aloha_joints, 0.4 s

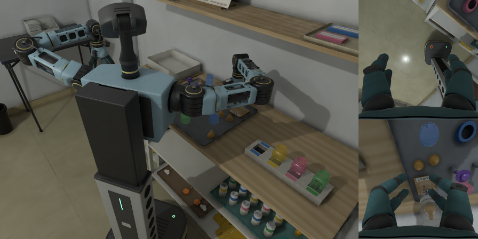R joints 90 60 -94 88 90 -87 -20, 513 -342 151, -1 0 -100, 66 75 -1, 41, tips 19 -29 131, 19 28 131, -19 29 131, -19 -29 131. L joints 21 107 -2 129 -66 95 -54, 330 341 289, 0 0 -100, 0 -100 0, 112, tips 19 66 131, 19 -66 131, -19 -66 131, -19 66 131. Torso joints 722. Base. Camera -639 -441 893, 73 27 -62, 34 -94 0
[0.371, 1.865, -0.044, 2.246, -1.144, 1.654, -0.940, 1.00, 0.019, 0.066, 0.131, 0.019, -0.066, 0.131, -0.019, -0.066, 0.131, -0.019, 0.066, 0.131, 1.577, 1.047, -1.632, 1.538, 1.577, -1.522, -0.354, 0.37, 0.019, -0.029, 0.131, 0.019, 0.028, 0.131, -0.019, 0.029, 0.131, -0.019, -0.029, 0.131, 0.722, 0.000, 0.000, 0.000]

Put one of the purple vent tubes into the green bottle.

[0.375, 1.864, -0.048, 2.247, -1.143, 1.655, -0.940, 1.00, 0.019, 0.066, 0.131, 0.019, -0.066, 0.131, -0.019, -0.066, 0.131, -0.019, 0.066, 0.131, 1.529, 0.630, -1.612, 1.098, 1.572, -1.496, -0.316, 0.37, 0.019, -0.029, 0.131, 0.019, 0.029, 0.131, -0.019, 0.029, 0.131, -0.019, -0.029, 0.131, 0.722, 0.000, 0.000, 0.000]
